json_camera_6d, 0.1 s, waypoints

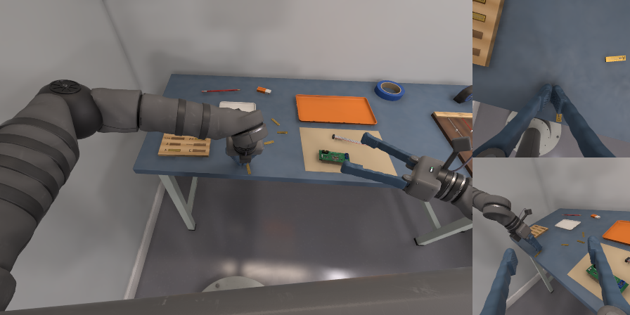R 300 -13 539, -75 -40 52, 66 -52 55, 124. L 19 9 736, -2 31 95, 100 -5 4, 0. Camera 617, 0 -59 -81
{"right": {"position": [0.300, -0.013, 0.539], "rotation": [-0.051, -0.751, -0.659, 0.655, -0.523, 0.545], "gripper": 0.124}, "left": {"position": [0.019, 0.009, 0.736], "rotation": [-0.063, -0.950, 0.307, 0.998, -0.053, 0.041], "gripper": 0.000}}

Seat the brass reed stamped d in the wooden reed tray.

{"right": {"position": [0.300, -0.013, 0.540], "rotation": [-0.051, -0.751, -0.658, 0.655, -0.523, 0.546], "gripper": 0.124}, "left": {"position": [0.040, 0.006, 0.738], "rotation": [0.230, -0.932, 0.281, 0.970, 0.196, -0.142], "gripper": 0.000}}
